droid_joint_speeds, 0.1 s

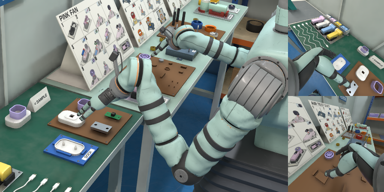R joints 13 41 -4 104 26 -90 139, 527 -450 86, 65 10 -75, 14 -99 -1, 40, tips 13 5 105, 13 78 106, 5 37 62. L joints 25 1 -2 128 45 -138 147, 486 177 175, 51 -56 -65, -36 -83 43, 81, tips 13 10 103, 18 -89 104, 3 -90 105. Torso joints 271. Base. Camera -34 1239 897, 29 -82 -50, -92 -38 10

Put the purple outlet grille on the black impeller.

[-0.22, 0.30, 0.05, -0.52, -0.38, 1.33, -0.12, 0.46, 0.000, 0.000, 0.000, 0.000, 0.000, 0.000, 0.000, 0.002, 0.010, 0.01, -0.01, 0.01, 0.00, 0.01, -0.02, 0.00, 0.00, 0.000, 0.000, 0.000, 0.000, 0.000, 0.000, 0.000, 0.000, 0.000, -0.003, 0.000, 0.000, 0.00]
